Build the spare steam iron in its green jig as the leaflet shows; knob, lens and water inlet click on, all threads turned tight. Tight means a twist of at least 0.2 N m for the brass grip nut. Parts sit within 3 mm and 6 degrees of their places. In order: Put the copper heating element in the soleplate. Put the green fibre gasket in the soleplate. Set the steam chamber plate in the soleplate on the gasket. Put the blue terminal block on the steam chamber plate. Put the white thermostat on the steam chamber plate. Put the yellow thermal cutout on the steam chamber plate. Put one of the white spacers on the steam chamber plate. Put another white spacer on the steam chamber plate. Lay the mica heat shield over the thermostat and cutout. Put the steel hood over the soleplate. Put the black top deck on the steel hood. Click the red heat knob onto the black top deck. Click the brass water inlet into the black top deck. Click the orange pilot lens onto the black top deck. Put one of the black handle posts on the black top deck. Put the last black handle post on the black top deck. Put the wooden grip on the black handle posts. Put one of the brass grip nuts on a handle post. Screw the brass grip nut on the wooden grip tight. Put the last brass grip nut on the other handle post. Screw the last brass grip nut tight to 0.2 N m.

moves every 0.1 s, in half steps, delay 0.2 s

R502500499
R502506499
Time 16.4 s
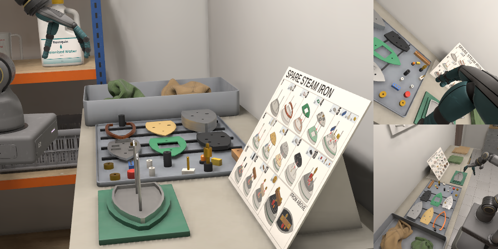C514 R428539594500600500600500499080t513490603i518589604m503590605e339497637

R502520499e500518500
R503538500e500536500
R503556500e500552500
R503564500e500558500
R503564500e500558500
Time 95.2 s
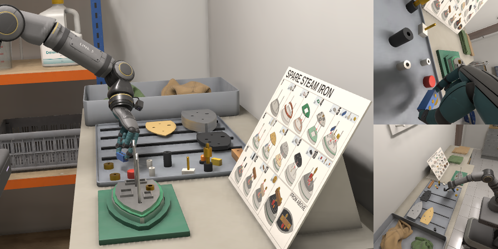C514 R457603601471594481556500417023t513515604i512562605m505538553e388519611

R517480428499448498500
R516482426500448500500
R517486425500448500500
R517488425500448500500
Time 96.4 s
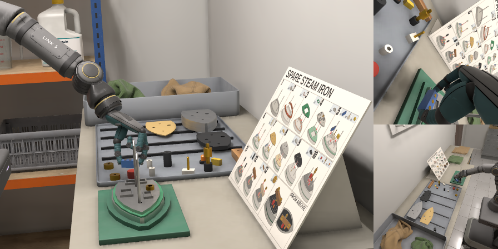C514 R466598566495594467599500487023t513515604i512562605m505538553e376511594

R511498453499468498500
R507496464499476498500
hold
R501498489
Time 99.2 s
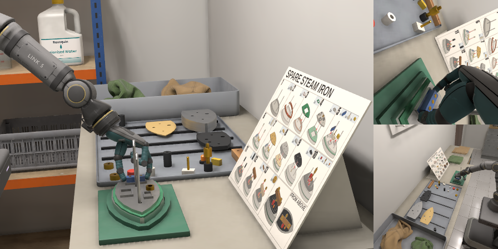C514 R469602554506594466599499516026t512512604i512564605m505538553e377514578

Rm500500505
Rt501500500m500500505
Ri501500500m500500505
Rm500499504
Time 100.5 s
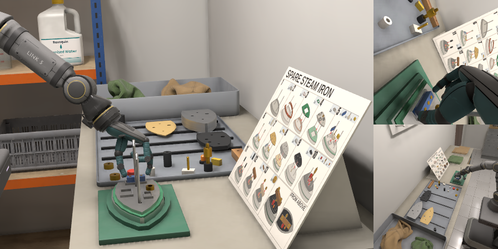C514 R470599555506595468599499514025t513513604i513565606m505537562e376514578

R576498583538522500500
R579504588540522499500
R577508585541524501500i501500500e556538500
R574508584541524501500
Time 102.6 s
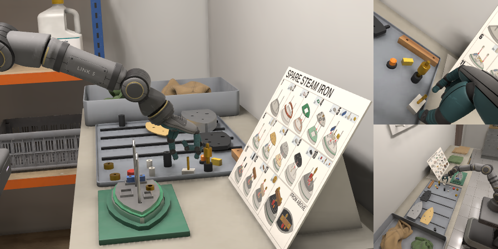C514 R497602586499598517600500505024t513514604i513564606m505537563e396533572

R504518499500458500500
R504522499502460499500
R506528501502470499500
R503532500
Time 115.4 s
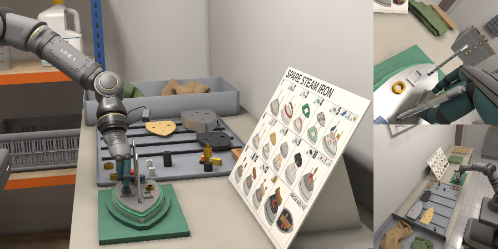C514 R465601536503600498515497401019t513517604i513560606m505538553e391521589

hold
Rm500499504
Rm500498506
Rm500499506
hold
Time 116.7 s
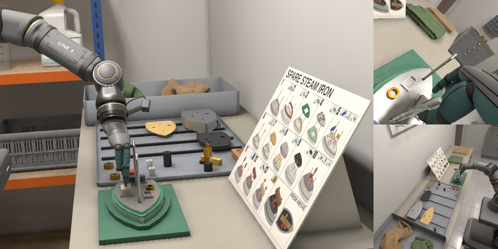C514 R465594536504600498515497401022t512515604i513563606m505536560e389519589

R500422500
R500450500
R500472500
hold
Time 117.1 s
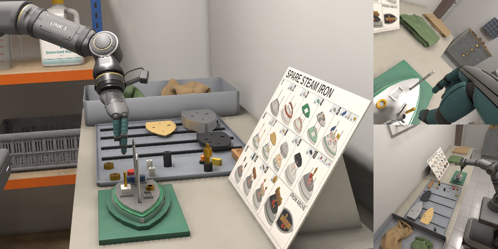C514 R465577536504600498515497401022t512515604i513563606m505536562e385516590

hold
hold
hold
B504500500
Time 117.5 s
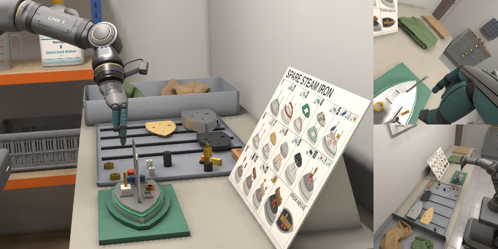C514 R465575536503600498515497401022t512515604i513563606m505536562e384515590

B517500500
B533500500
B546501500
B551501499
R500500500 B547501499
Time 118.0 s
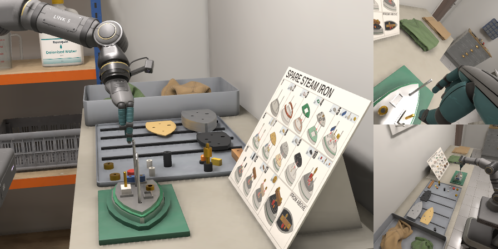C514 R471575537504600498515497401022t512515604i513563606m505536562e391516591

B534500500
B516500500
hold
hold
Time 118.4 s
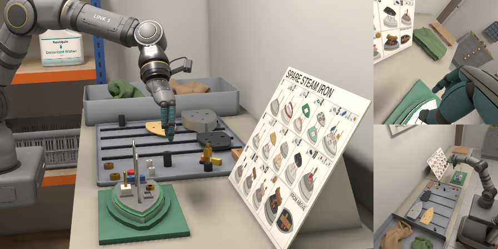C514 R491576540503600498515497401022t512515604i513563606m505536562e410516594

hold
hold
hold
hold
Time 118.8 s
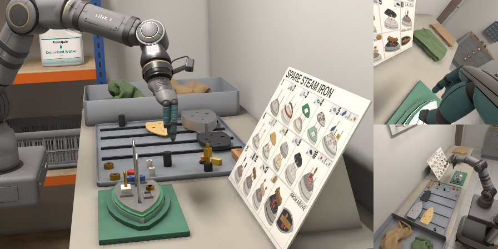C514 R490575540503600498515497401022t512515604i513563606m505536562e410516594

R502500506500494500500t500502500i500497500
R506502513498488501500
R510506523498478501500t501506499i501493499m500500499
R514508530496470501500t500504500i500497500m500500501
R517510538496462501500t500504500i500495499m500501500
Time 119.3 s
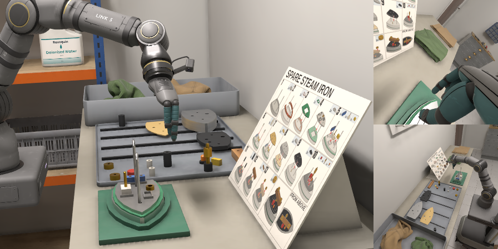C514 R491575541503600497518497402019t513517604i513561606m505536562e409515594

R520510545496454501500t499500500i499501500m500500501
R521512550495450504500
R522512551494448502500t500499500
R524512553494448502500
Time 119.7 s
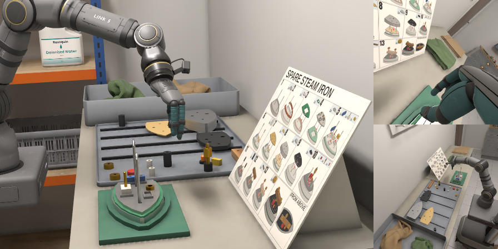C514 R493577546503600496535495406013t513521604i513557605m505537562e407514595

R524514553496448501500
R521514552497448502500
R521514552497448502500
R521512552494446502500
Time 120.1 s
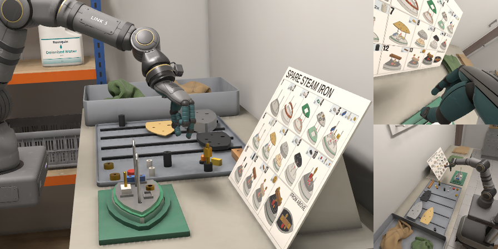C514 R497579555503600493563493422015t513520604i512559605m505536563e404512596

R524512553494446502500
R524512553494448502500
R522514551494448502500
R522514551496448501500
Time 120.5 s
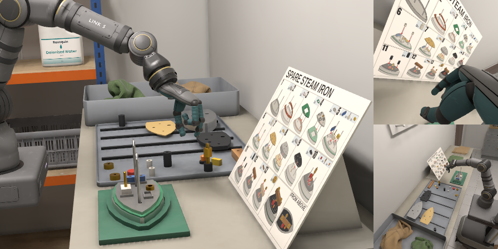C514 R500581563504600492580492441015t513520604i512559605m505536563e403511596

R522512551496448501500
R522512551496448501500
R522512551494448502500
R522512551495448504500
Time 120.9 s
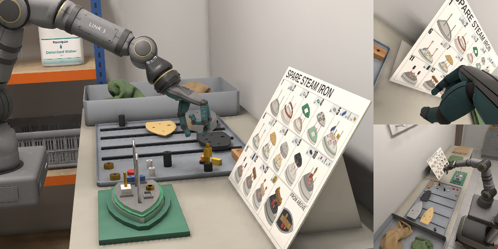C514 R503583571505599490594492466015t513520604i512559605m505536563e403512594

R524512553495448504500
R522512551497446502500
R521514552496446501500
R522514551496446501500
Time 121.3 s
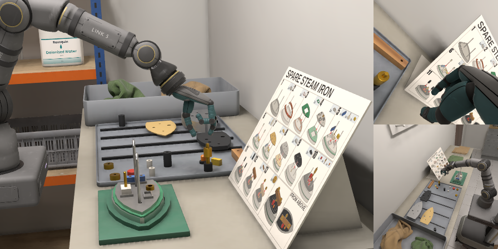C514 R507585579507599489600493494015t513520604i512559605m505536563e404513590

R522512551496448501500
R522512551494448502500
R522512551494448502500
R521512552494448502500
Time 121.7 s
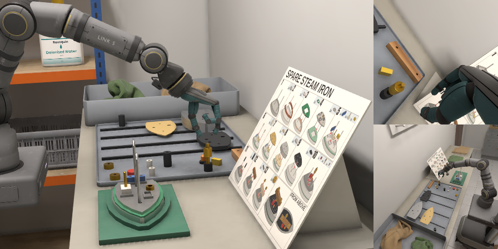C514 R510588587509599488597494524015t513520604i512559605m505536563e408517583

R522514554496448501500
R523516555497448502500
R525518557497448502500
R522520551497452502500
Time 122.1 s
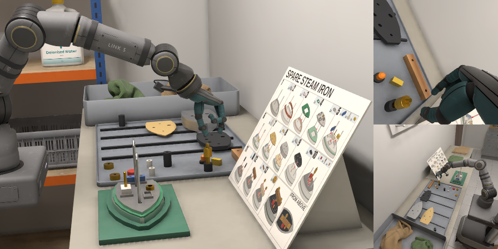C514 R514590597511599488585497553015t513520604i512559605m505536563e414524577

R518522539496460501500
R511522524496470501500
R507518515497480500500e518530491
R503512508498488501500
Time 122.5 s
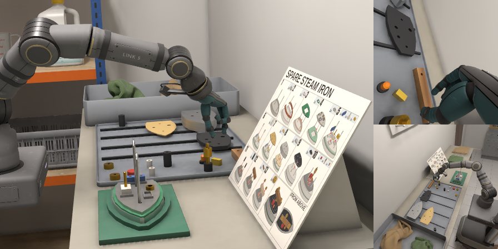C514 R518593604513599489569499573015t513520604i512559605m505536563e421532576

R501506502500494500500
R500502500
hold
hold
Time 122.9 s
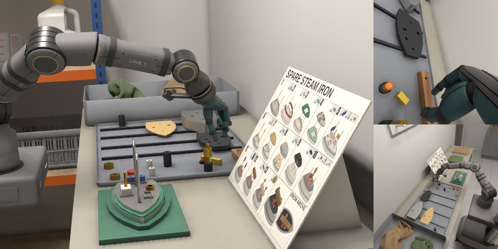C514 R518595606513598489563500577015t513520604i512559605m505536563e422535575

hold
R498508501
R497518505
R493534508
R493544511
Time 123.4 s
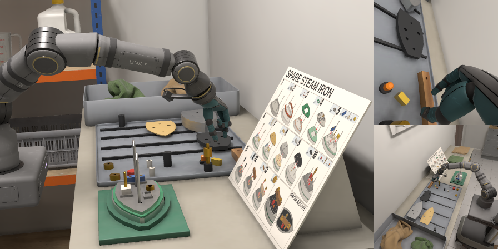C514 R518596606514598489563500578015t513520604i512559605m505536563e422535575

R491552512
R491554512
R492552509
R493546508
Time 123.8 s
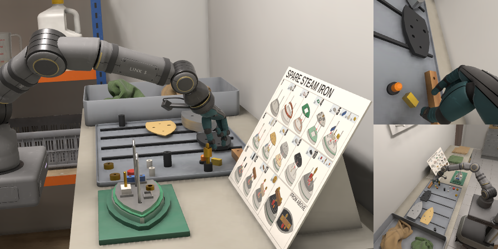C514 R517604608513598489563500578015t513520604i512559605m505536563e423536574

R497536505
R498526501
R500514500
hold
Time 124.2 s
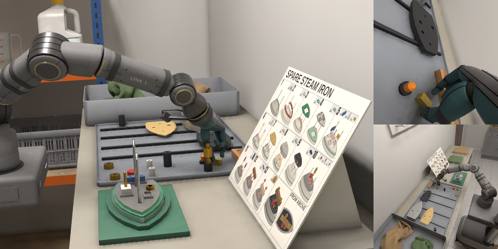C514 R516610609514598489563500578015t513520604i512559605m505536563e423538574

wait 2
Rt500502500i500498500
Rt500504500i500495500
Rt500504500
Rt500504500i500495500
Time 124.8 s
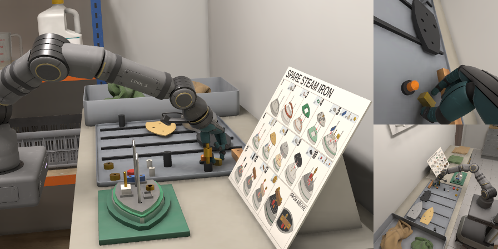C514 R516611609514598489563500578013t513521604i513557605m505536563e424538574

Rt500503500i501495500
Rt500503500i501495500
Rt500503500i501495500
Rt500504500i500495500
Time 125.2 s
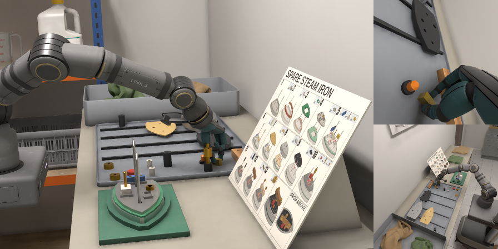C514 R516611609514598489563500578006t513525604i513551605m505536563e424538574

Rt500504500i500495500
Rt500502500i500497499
Rt500506498i501493497m500500498
Rt501510496i502490495m500500497
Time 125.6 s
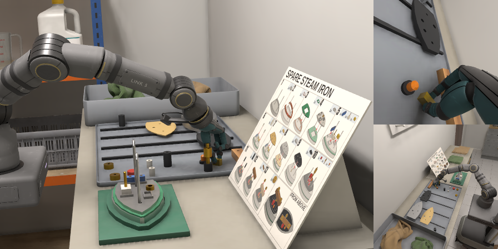C514 R516611609514598489563500578003t513527605i513548606m505536563e424538574

hold
Rt501511497i502490497m500500497
Rm500500497
hold
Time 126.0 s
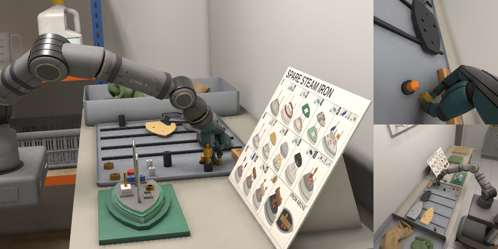C514 R516611609514598489563500578002t513527604i514547605m505536559e424538574

Ri501489496m500500497
hold
hold
R500484500m500500498
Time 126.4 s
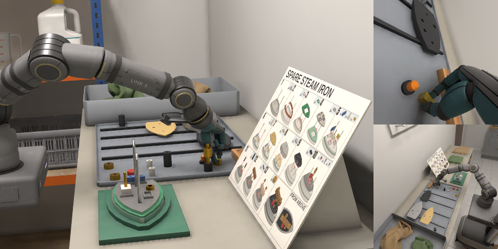C514 R516611609514598489563500578002t513528604i513547606m505536556e424538574

R500464500
R500436500
R498414497500502500500m500501498
R491394482500504500500
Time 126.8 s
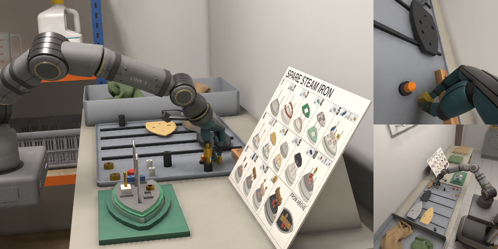C514 R516607609514598489563500578002t513528604i513547606m506537554e423537574

R480388462500508500500
R464408429500518500500
R449440403500528500500
R437478381500536500500
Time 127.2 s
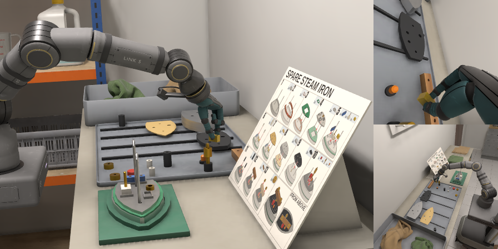C514 R514590604514598489566500575002t513528604i513547606m506538553e417529574

R434502371500538500500
R433514370500538500500
R433520370501536502500
R433520370500536500500
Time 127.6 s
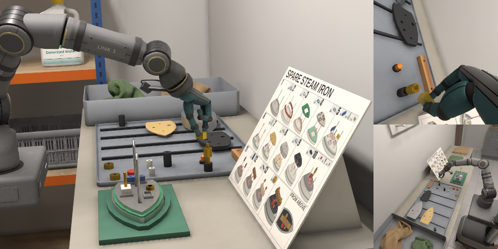C514 R504588585511598486580499561002t513528604i513547606m506538553e404521570

R432522368500536500500
R432522368500536500500
R432522368500538500500
R433520370500538500500
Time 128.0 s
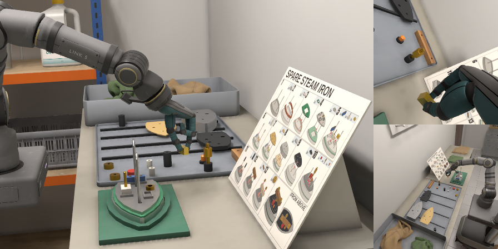C514 R493592564509598485590499544002t513528604i513547606m506538553e394518567

R434520371500536500500
R441518383500532500500e463504478
R449516400500528500500
R462512423500522500500
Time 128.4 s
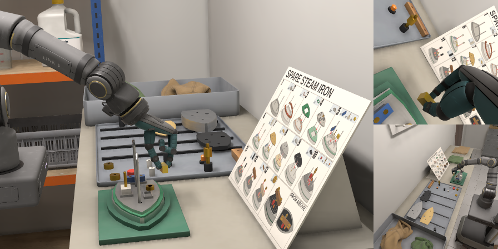C514 R483595543506598484597498525002t513528604i513547606m506538553e387518565

R471510444500516500500
R484506467
R492502483
R498500494498502501500
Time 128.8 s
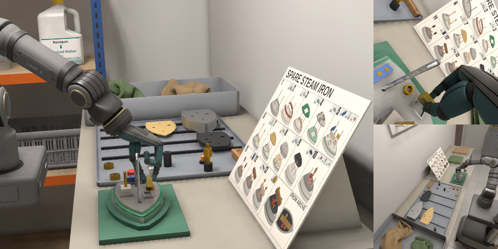C514 R478597533505599483599498516002t513528604i513547606m506538553e385519563

hold
hold
hold
R503506500
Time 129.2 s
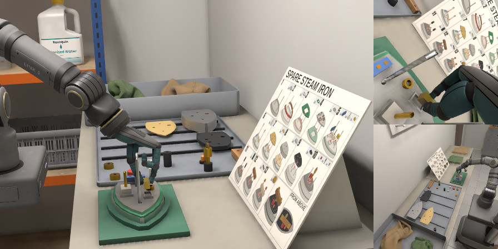C514 R477597532504598483599499514002t513528604i513547606m506538553e384519563

R503512500502498499500
R504516499
R504514499
R503514500
R501514502
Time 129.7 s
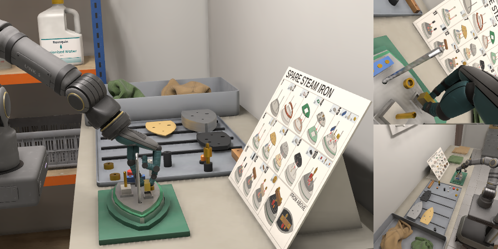C514 R477598532504598483599498515002t513528604i513547606m506538553e384519562

R500514500
R500512500
hold
hold
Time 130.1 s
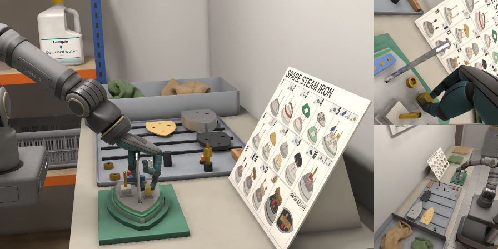C514 R477601532505599483599498515002t513528604i513547606m506538553e385520561

hold
hold
Rt501505498i501494498
Rt500499500i500499500
Ri500501500
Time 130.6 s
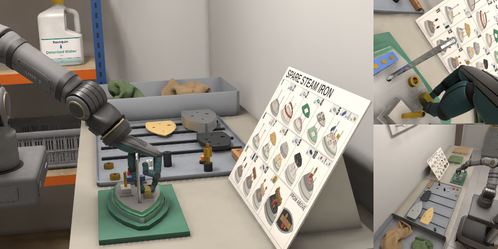C514 R477602532505599483599498515002t513527604i513547606m506538553e385521560

Rt500499500i500502500
Rt500498500i500502500
Rt500497500i499503500
Rt500497500i499504500m500500501
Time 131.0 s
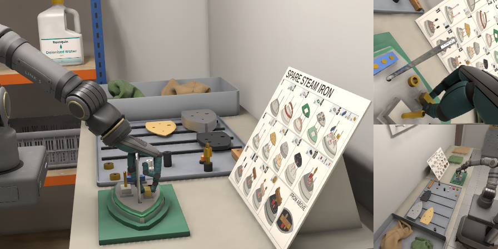C514 R477601532505599483599498515006t513525604i513550606m506538553e385521560

Rt500499500i499504500m500500502
Rt500501500m500499506
Rm500499504
Rm500498504
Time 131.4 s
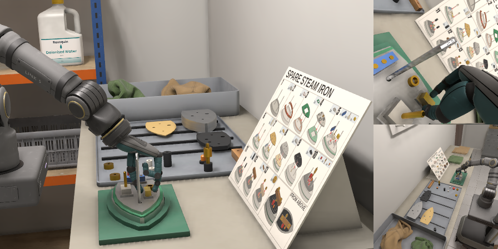C514 R477601532505599483599498515010t512523604i513554606m506537555e385521560

Rm500499503
Rm500499503
hold
Rm500500502
Rm500501501
hold
Rm500501501
R501492502t500496500i500505499
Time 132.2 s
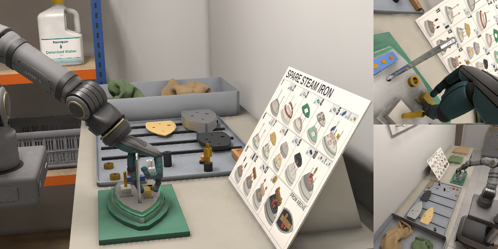C514 R477601532505599483599498515008t513524604i512554606m506536561e385521560

R501478502t500494500i500506499
R500456500i500505500
R500432500
R501408504
R501388514
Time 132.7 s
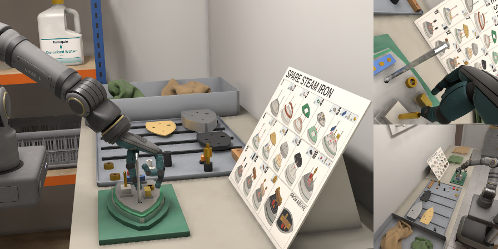C514 R477598532505599483599498515016t512519604i513560605m506536562e384519562

R500386536507500502500
R498402565518498504500
R496432589531498506500
R497466606539498507500
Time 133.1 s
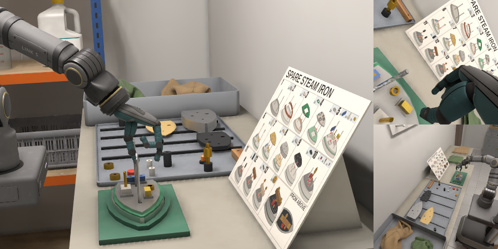C514 R477583534505599484599498515017t512518604i512560606m506536562e382515568

R496500615545500508500
R496526618543500509500
R496546618539500507500e496504495
R496562618533500507500
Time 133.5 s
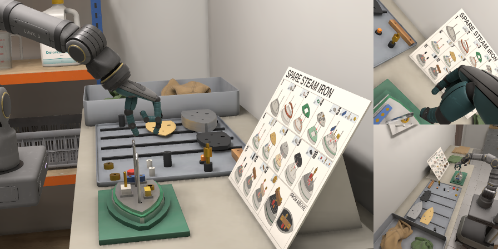C514 R476576552501600505599499515017t512518604i512560606m506536562e381511573

R495572613531500506500
R495580611528500506500
R496580602524498504500
R496574589521498504500
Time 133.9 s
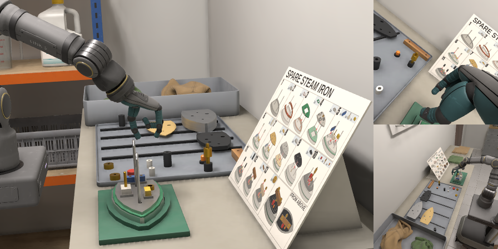C514 R475584568497598521599500515017t512518604i512560606m506536562e381512572

R497562571517500502500
R498548552514500502500
R499532534
R499516518506500501500
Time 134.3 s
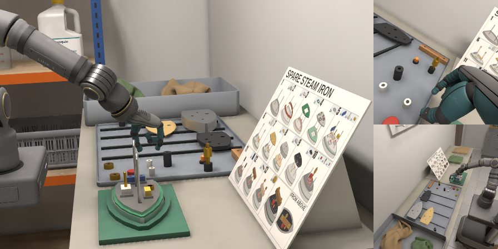C514 R475596585495594534599500515017t512518604i512560606m506536562e384516567

hold
R500502503
hold
hold
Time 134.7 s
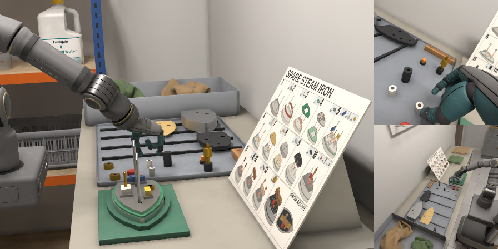C514 R474599588494593537599500515017t512518604i512560606m506536562e384517566

R502508503
R503518508
R506534513
R505544516
R507548515
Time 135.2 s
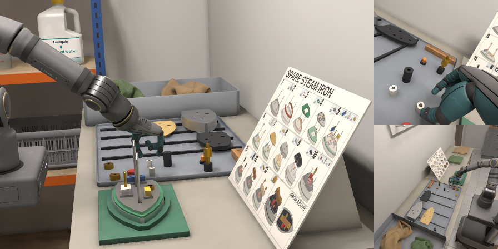C514 R475601589494593537599500515017t512518604i512560606m506536562e386518565

R504546512
R503536508
R501524504
R501514502
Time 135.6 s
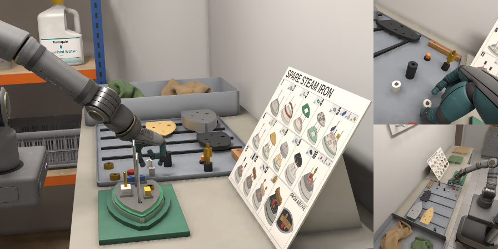C514 R475608591494593537599500515017t512518604i512560606m506536562e389521561

R500506500
hold
hold
Rt500503500i500496500
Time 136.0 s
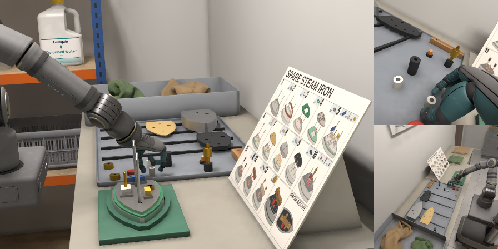C514 R475611592494593537599500515017t512518604i512560606m506536562e390522561

Rt500506500i500494500
Ri500494500
Rt500505500i500494500
Rt500504500i501494500
Rt500504500i501493500
